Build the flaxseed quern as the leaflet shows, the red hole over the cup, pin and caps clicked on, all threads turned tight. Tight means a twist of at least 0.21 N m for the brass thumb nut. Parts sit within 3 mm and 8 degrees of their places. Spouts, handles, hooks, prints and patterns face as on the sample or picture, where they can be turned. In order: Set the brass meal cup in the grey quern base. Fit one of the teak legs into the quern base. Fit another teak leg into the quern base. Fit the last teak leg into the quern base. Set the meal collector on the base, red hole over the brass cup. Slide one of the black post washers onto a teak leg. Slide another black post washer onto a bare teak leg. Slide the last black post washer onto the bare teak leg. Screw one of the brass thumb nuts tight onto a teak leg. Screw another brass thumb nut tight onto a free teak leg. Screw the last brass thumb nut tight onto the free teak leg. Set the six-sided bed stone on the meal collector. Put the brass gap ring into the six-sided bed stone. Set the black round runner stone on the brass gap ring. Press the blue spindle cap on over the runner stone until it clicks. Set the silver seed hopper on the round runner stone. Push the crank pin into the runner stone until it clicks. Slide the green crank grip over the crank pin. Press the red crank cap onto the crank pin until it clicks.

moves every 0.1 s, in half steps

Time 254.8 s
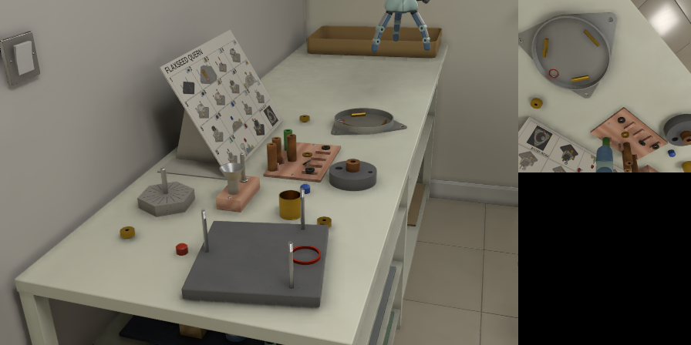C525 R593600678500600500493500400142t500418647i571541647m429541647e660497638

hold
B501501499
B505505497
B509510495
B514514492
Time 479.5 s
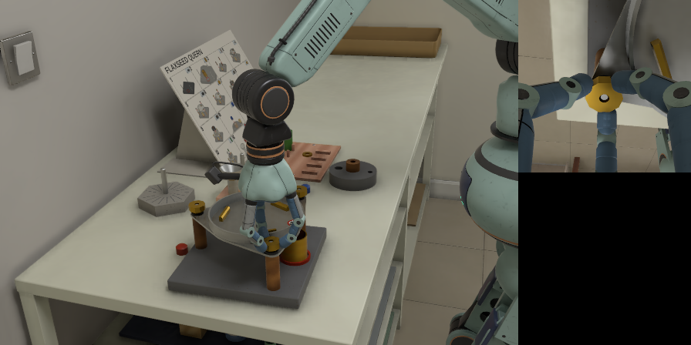C525 R500633470500600501571499571023t500481646i518504645m483513646e560517504

R500504500500512500500i480503492m514481490
Ri479504492m513480490
hold
R500496500497498501500t500507497i490500496m508492496
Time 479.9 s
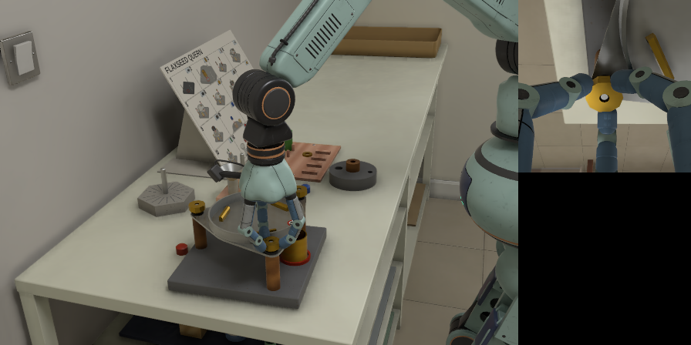C525 R500633470500600502574499568023t500481646i517504645m483513646e560517504

R500482500497490501500t500501500i500499500m501500500
R500476500498466499500t500498500i502500500m499502500
R500480500498434499500t500497499i503500499m498502499
R502494501498412499500t500496500i504502500m498501500
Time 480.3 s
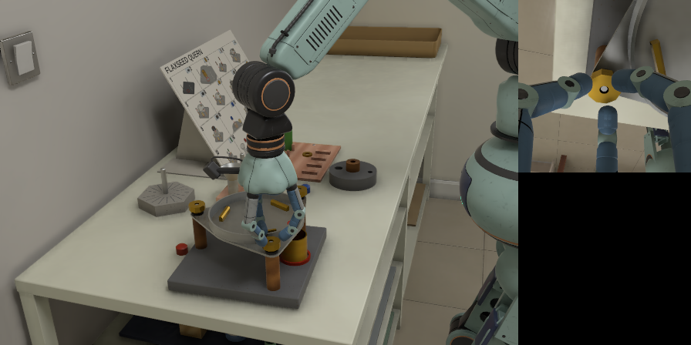C525 R500630470500600501553500585026t500479646i519505645m482514646e561516505

R500500500500406500500i503505500m497500500
R501500498500404500500t500498501i502505501m498499500
R503500499500406500500t500498501i501505501m498499500
R502500501500406500500
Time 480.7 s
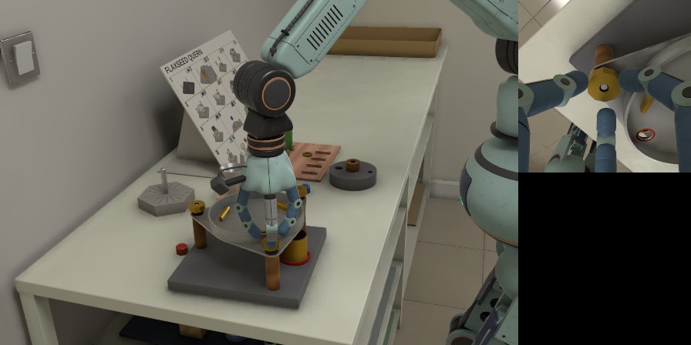C525 R500630470500600500484500599033t500476646i522510646m479514646e562515505

R500500500500406500500i500502501
R500508500500418500500t500502499i498500499m502498499
R500522500500440500500t500507498i492496497m508495497
R500526500500470500500t500505500i496498500m503497500
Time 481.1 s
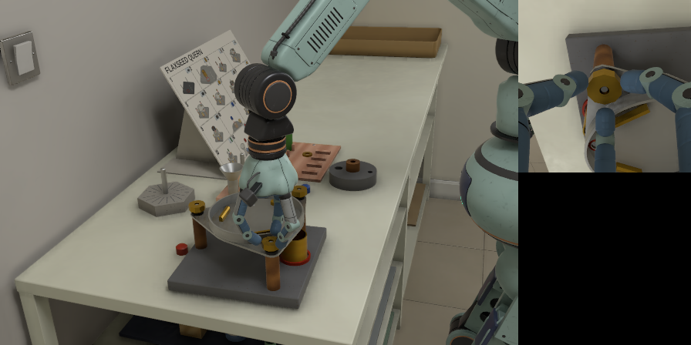C525 R500632470500600500431500573029t500477646i520511645m481512645e561516505

R500512500500498500500i501501501
R502506501500532500500t500501500i499500500m501499500
R501506503500568500500t500507497i490495496m509495496
R499504502498590499500t500512494i483491491m516491491
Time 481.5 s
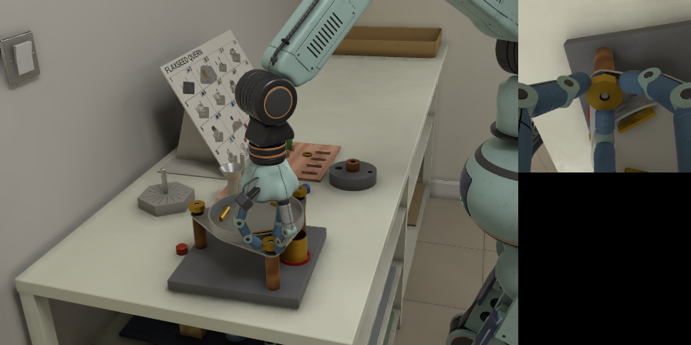C525 R500633470499600500449500586027t500479646i519510646m482511646e561517504

R500502500498596499500t500513493i482491490m516491491
R500502500500596500500t500512494i483492491
R500502500501598498500
R500492500501570498500t500506498i492496497m508495497
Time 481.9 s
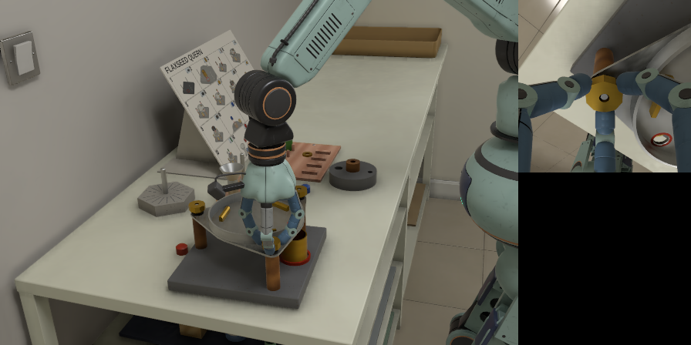C525 R500633470500600500519500598025t500480645i518509645m483511645e560517504

R502478501500524500500t500500501i500500501m500499500
R500474500499478502500t500498500i501501500m498501500
R500480500499442502500i501501499
R502494501500422500500t500497500
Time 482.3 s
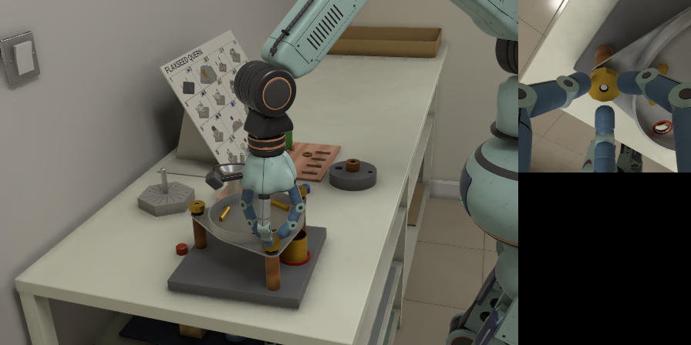C525 R500630470499600500510500600027t500478646i519510645m482511645e562515505

R500500500500416500500i502502501m498501501
R498502499500416500500t500498501i502502501m498501501
R500502500502416501500i502502501m498501501
R500508500500428500500t500501500i498500500m501499500
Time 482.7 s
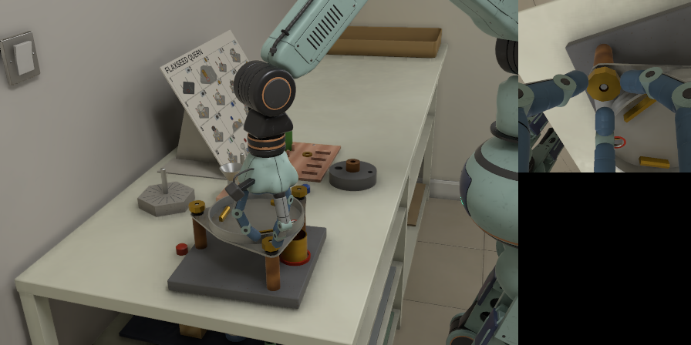C525 R500630470500600500448500586032t500476646i521512646m480512646e562515505

R500520500500446500500t500506498i493497498m507496498
R500524500500472500500t500505500i497499501m503498501
R500514500500498500500t500499501i498499501m502498501
R500508500500532500500t500502499i498498499m503499499
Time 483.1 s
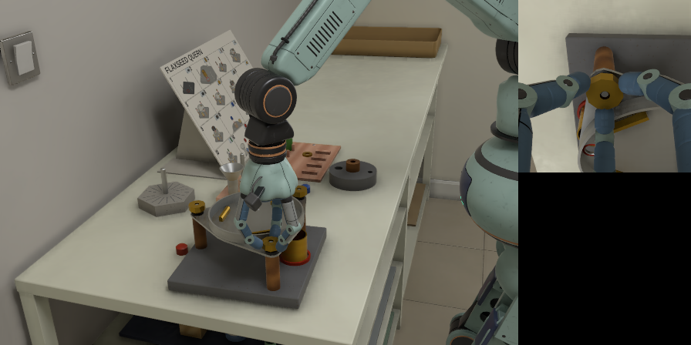C525 R500633470500600500429500570028t500478646i519511646m481511646e561517504

R499504502500568500500t500508496i490494494m510495494
R500504500500590500500t500514493i483491490m516491490
R500502500500596500500t500512495i485494493m513491493
R500500500500596500500t500509496i488497495m509492495
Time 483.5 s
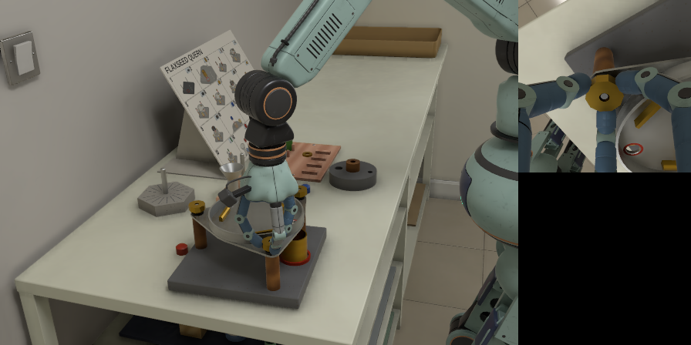C525 R500633470500600500482500598025t500479645i519508645m484511645e560517504

R500500500500596500500t500508497
R500500500500576500500i487498495
R500500500500536500500t500510496i485498494m510489494
R500500500500510500500t500511496i482498493m511487493
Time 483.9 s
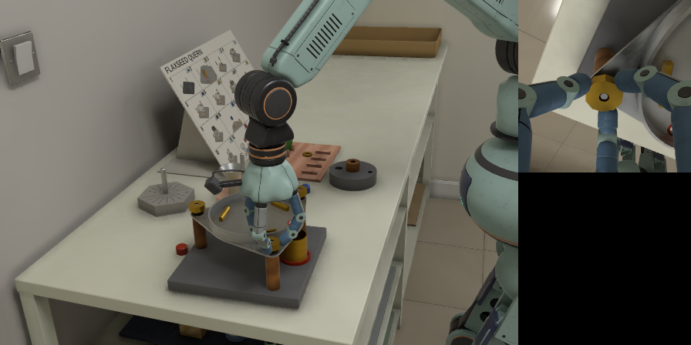C525 R500633470500600500533500594025t500479645i519507645m484512645e560517504

Rt500512495i480498492m513485492
Rm512485492
R500492500500496500500t500506497i490498496m507492496
R500478500500488500500t500499500i501500500m501500500
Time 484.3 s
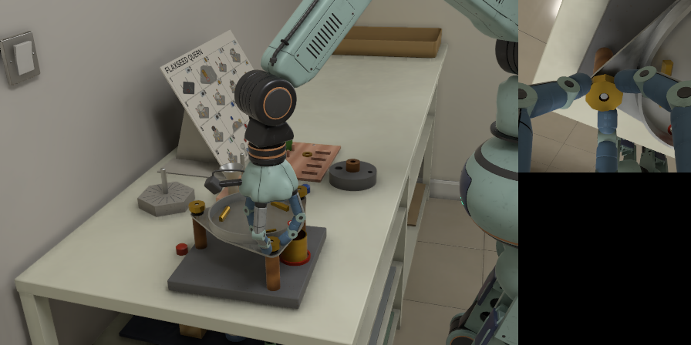C525 R500633470500600500532500595025t500479645i519507645m484512645e561517504

R500474500500470500500t500498500i502501500m499501500
R500480500500442500500
R500496500500422500500i502502500m497501500
R500502500500418500500t500498501i501503501m496500501
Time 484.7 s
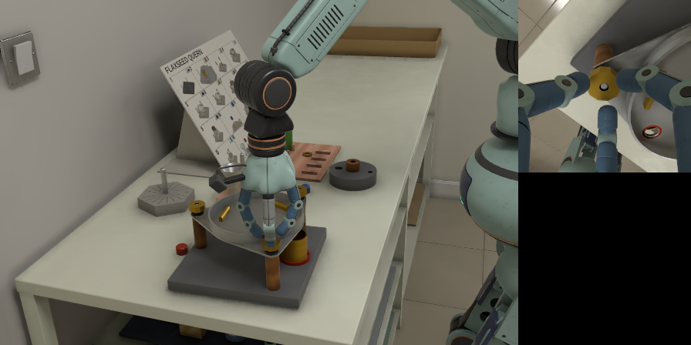C525 R500630470500600500502500600028t500478646i521508645m483513645e562515505

R499500502500416500500t500498501i501504501m496500501
R499500502500416500500t500498501m497500501
R500508500500426500500t500500501i500502501m499499501
R500522500500444500500
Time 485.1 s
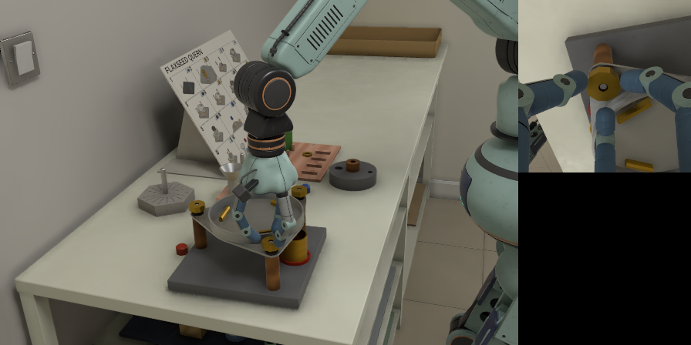C525 R500630470500600500438500579033t500476647i521511646m479513646e561516505

R500524500500470500500t500505500i496499500m504497500
R500514500500496500500t500501500i496498500m505497500
R500508500500522500500i496498500m500501500
R499508502500546500500t500502499i499500500m500501500
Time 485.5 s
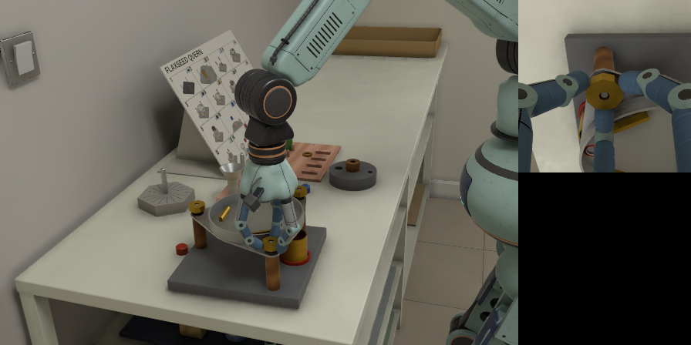C525 R500633470499600500433500574028t500476647i519510647m482510647e560517504

R500508500500558500500t500513495i487494494m512493494
R500506500500562500500t500523489i475487485m524485485
R500502500500564500500t500528484i467483476m532480476
R499502502500566500500m529478477
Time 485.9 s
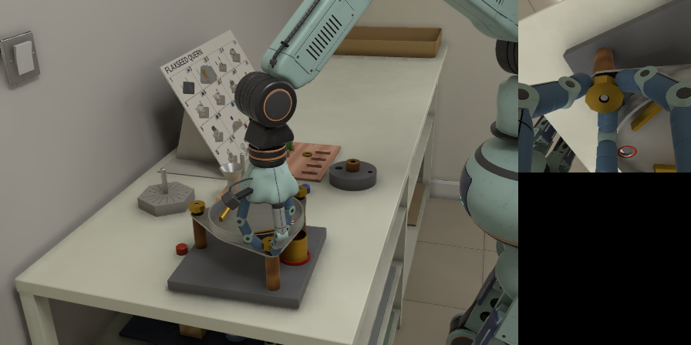C525 R500634470500600500466500594024t500480646i520508646m485512645e560517504

R497504501500564500500t500526485i465487476
R497504501500564500500i464489476m524475478
R497504501500564500500m523474479
R497504501500564500500i463490476m521473479
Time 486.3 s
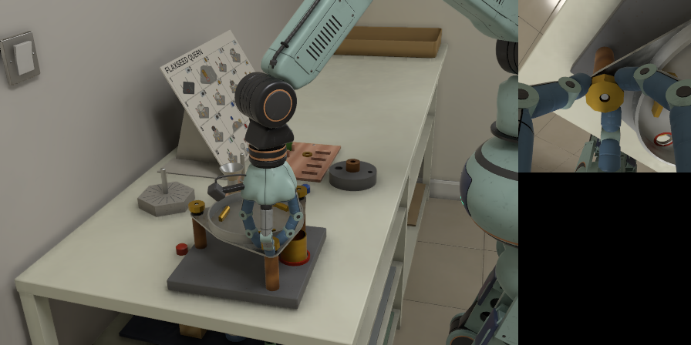C525 R500634470500600500518500598024t500480646i521506646m489514645e560518504

R497506501500566500500
R499506502500566500500i461493476m520471479
R501506503499552497500t501526485i459497476m518468479
R501508503499528497500t501526485i457501476m515466479
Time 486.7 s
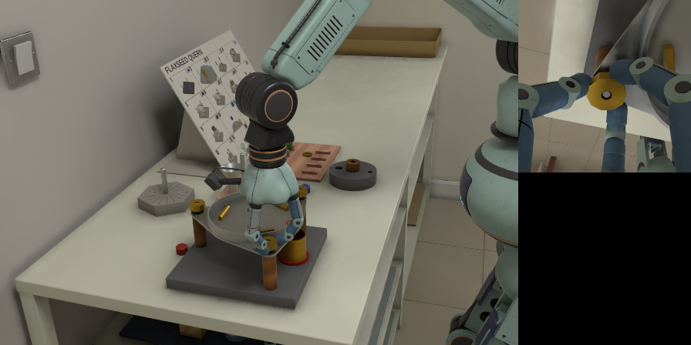C525 R500634470499600501556500583025t500480646i525499645m495516643e560518504

Rt501526485i456504476m512464479
Rt502526485i455505476m511463479
R502506501t502526485i454506475m511462478
Rt502526485i454508475m510461478
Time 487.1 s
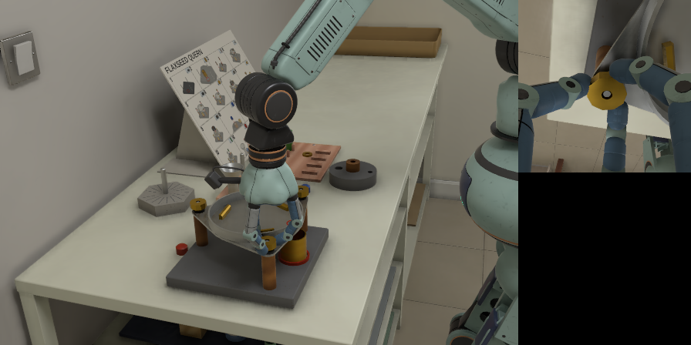C525 R500634470499600501558500581025t500480646i525499645m495516643e560518504

Rt502526485i453508475
Rt501514494i470499487m511479489
Rt500499500i500499500m501500500
Rt500498500i502501500m498501500
Rt500497500i502502500m496501500
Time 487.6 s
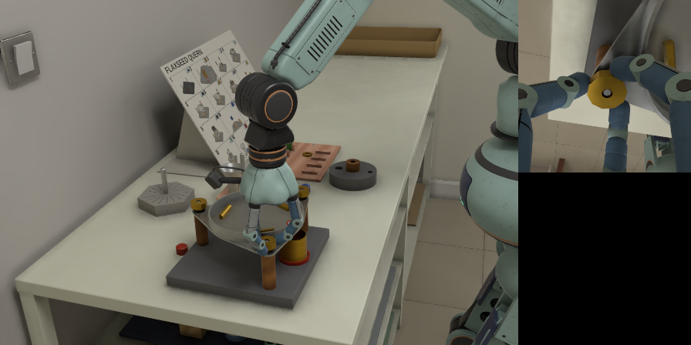C525 R500634470499600501559500581029t500478646i528498645m496518643e560518504

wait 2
Ri500504501
hold
Ri501505501
Ri501505501
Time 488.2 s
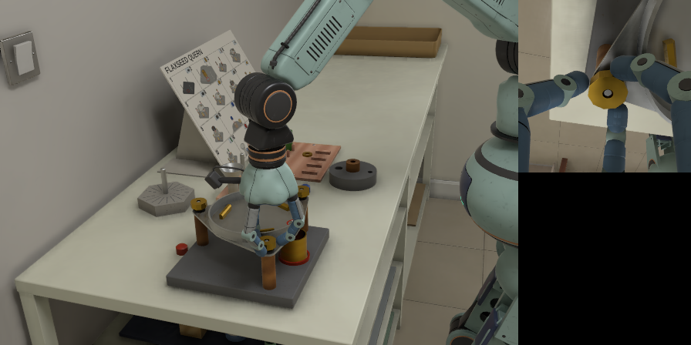C525 R500634470499600501560500580031t500477646i527498645m492518643e560518504

R502490501t500501500i501506501
R502462501
R490446522498502499500i490512501m492491502
R469452556500502504500t500507497i482504496m500487498
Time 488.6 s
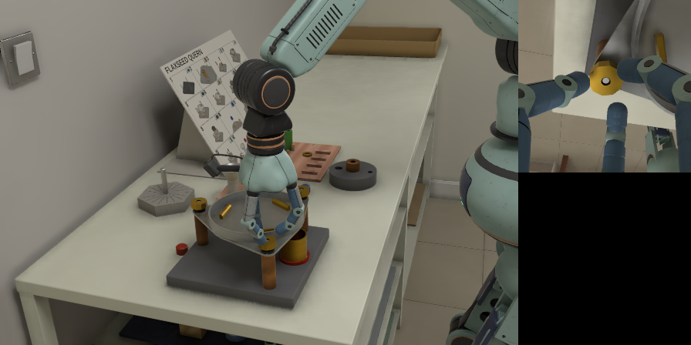C525 R499628471499600500561500579030t500477646i527505646m491516644e562514506

R450466582502502505500t500514494i475496491m509484493
R442476591501504507500t500501500i498501500m497498501
R442484591501504507500t500494503i506504504m490505505
R439490592502502508500m487507506
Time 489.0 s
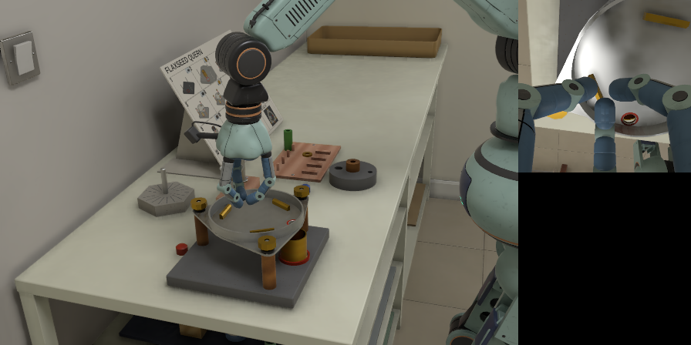C525 R487622490495600501563503578016t500482645i514508644m489507644e560512516

R439496592502502508500t500496502
R438500591501504510500i502501501
R439502592501504510500
R440504590502504508500
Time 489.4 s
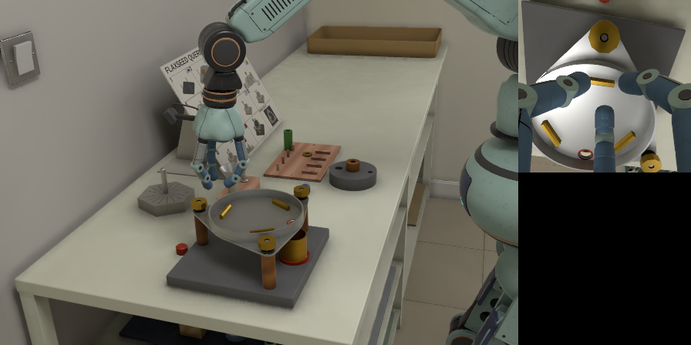C525 R475621508489599502564506577028t500478646i519511647m481511646e555516525

R440508590502504508500
R440512590501502510500
R439514592501502510500
R442514591501504510500
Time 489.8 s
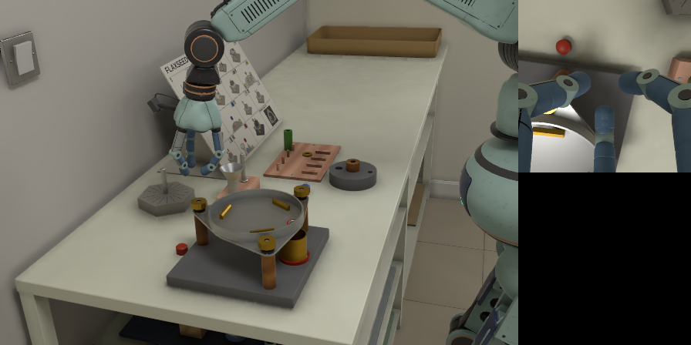C525 R462623528483599502565509575028t500478647i519511647m481511646e550523534

R441516593501504510500
R444518592502502508500
R445520593502502508500
R447522594500504509500
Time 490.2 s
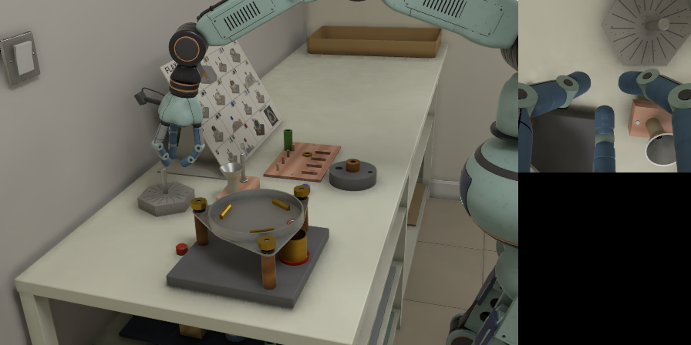C525 R448627551477597504566513574028t500478647i519511647m481511646e544535544

R453520584500504509500
R464516569
R478510543
R489506519501500503500
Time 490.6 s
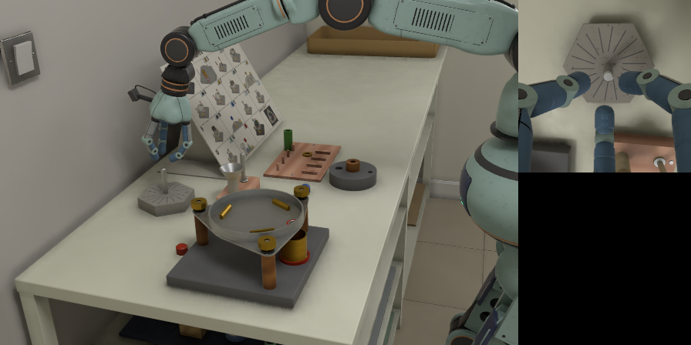C525 R440631566474596504567515573028t500478647i519511647m481511646e540549551

hold
R501498498
hold
hold
